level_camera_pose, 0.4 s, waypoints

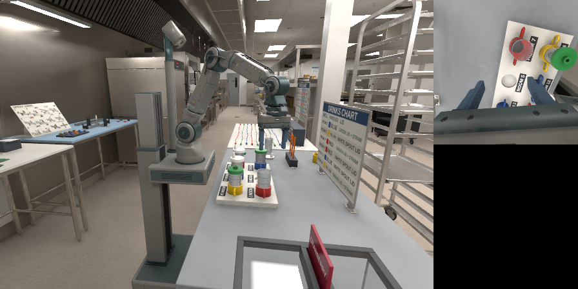R 215 227 823, 0 100 1, -99 0 -14, 79. Base. Camera 422, 0 26 97, 100 0 0
R554557456500600501401500486079 B500500500

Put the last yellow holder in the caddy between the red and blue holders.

R576554485499600505400499493079
